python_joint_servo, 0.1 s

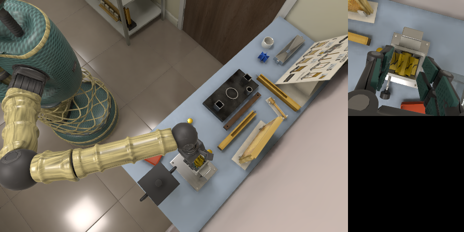R joints 142 45 39 83 -72 -72 -114, 867 -469 204, 34 -15 -93, -65 -75 -12, 52. Torso joints 452. Base. Camera 734 -608 1091, 2 33 -94, 100 8 5
arm.servo_j([2.477, 0.792, 0.688, 1.446, -1.254, -1.252, -1.992])
arm.gripper.move(0.052)
torso.move(0.452)
base.move(0.000, 0.000, 0.000)

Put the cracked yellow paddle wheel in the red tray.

arm.servo_j([2.460, 0.789, 0.678, 1.446, -1.261, -1.232, -1.989])
